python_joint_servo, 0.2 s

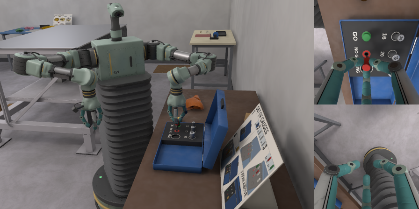R joints 110 52 -116 126 -113 89 44, 398 -248 133, 0 0 -100, -100 0 0, 35, tips 0 -26 146, 23 13 147, -22 13 147. L joints 84 37 -89 107 -130 108 122, 475 161 95, 0 0 -100, 6 100 0, 14, tips 0 15 146, 13 -8 146, -13 -8 146. Torso joints 349. Base. Camera 1591 -391 735, -85 34 -40, 39 92 -4
right.servo_j([1.912, 0.916, -2.025, 2.200, -1.972, 1.559, 0.768])
right.gripper.move(0.035)
right.move_thumb(0.000, -0.026, 0.146)
right.move_index(0.023, 0.013, 0.147)
right.move_middle(-0.022, 0.013, 0.147)
left.servo_j([1.464, 0.647, -1.549, 1.874, -2.273, 1.886, 2.132])
left.gripper.move(0.014)
left.move_thumb(0.000, 0.015, 0.146)
left.move_index(0.013, -0.008, 0.146)
left.move_middle(-0.013, -0.008, 0.146)
torso.move(0.349)
base.move(0.000, 0.000, 0.000)

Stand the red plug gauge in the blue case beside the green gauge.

left.servo_j([1.455, 0.646, -1.551, 1.871, -2.278, 1.879, 2.134])
left.gripper.move(0.001)
left.move_thumb(0.000, 0.010, 0.144)
left.move_index(0.008, -0.005, 0.143)
left.move_middle(-0.007, -0.004, 0.143)
base.move(0.000, 0.000, -0.001)
